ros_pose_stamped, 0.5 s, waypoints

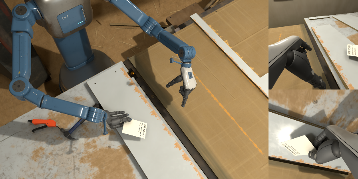R 873 -23 109, 25 89 -37, -19 -33 -92, 0, tips 22 57 176, 30 74 177, 6 75 177, -18 72 173, -39 74 155. L 910 311 160, 0 -54 -84, -100 0 1, 99, tips 22 15 175, 21 -148 176, 8 -62 106, -14 -57 94, -30 -55 85. Camera 1475 -268 1768, -41 21 -89, 53 85 -5
right_pose: {position: {x: 0.8732, y: -0.0232, z: 0.1087}, orientation: {x: -0.814, y: 0.153, z: -0.049, w: 0.559}}
right_gripper: {position: 0.0000}
right_thumb: {thumb_x: 0.0218, thumb_y: 0.0570, thumb_z: 0.1757}
right_index: {index_x: 0.0297, index_y: 0.0743, index_z: 0.1769}
right_middle: {middle_x: 0.0063, middle_y: 0.0753, middle_z: 0.1773}
right_ring: {ring_x: -0.0180, ring_y: 0.0716, ring_z: 0.1726}
right_little: {little_x: -0.0388, little_y: 0.0745, little_z: 0.1555}
left_pose: {position: {x: 0.9102, y: 0.3114, z: 0.1601}, orientation: {x: 0.679, y: -0.677, z: 0.198, w: 0.201}}
left_gripper: {position: 0.0991}
left_thumb: {thumb_x: 0.0217, thumb_y: 0.0152, thumb_z: 0.1754}
left_index: {index_x: 0.0213, index_y: -0.1483, index_z: 0.1762}
left_middle: {middle_x: 0.0082, middle_y: -0.0621, middle_z: 0.1055}
left_ring: {ring_x: -0.0138, ring_y: -0.0568, ring_z: 0.0941}
left_little: {little_x: -0.0302, little_y: -0.0555, little_z: 0.0850}

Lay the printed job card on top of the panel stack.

right_pose: {position: {x: 0.8904, y: -0.0141, z: 0.0860}, orientation: {x: -0.813, y: 0.155, z: -0.053, w: 0.558}}
right_thumb: {thumb_x: 0.0224, thumb_y: 0.0641, thumb_z: 0.1729}
right_index: {index_x: 0.0292, index_y: 0.0702, index_z: 0.1754}
right_middle: {middle_x: 0.0064, middle_y: 0.0725, middle_z: 0.1760}
right_ring: {ring_x: -0.0180, ring_y: 0.0719, ring_z: 0.1726}
right_little: {little_x: -0.0388, little_y: 0.0750, little_z: 0.1555}
left_pose: {position: {x: 0.9105, y: 0.3114, z: 0.1599}, orientation: {x: 0.679, y: -0.678, z: 0.198, w: 0.201}}
left_gripper: {position: 0.0989}
left_thumb: {thumb_x: 0.0220, thumb_y: 0.0149, thumb_z: 0.1750}
left_middle: {middle_x: 0.0082, middle_y: -0.0621, middle_z: 0.1056}
left_ring: {ring_x: -0.0139, ring_y: -0.0575, ring_z: 0.0938}
left_little: {little_x: -0.0298, little_y: -0.0562, little_z: 0.0846}
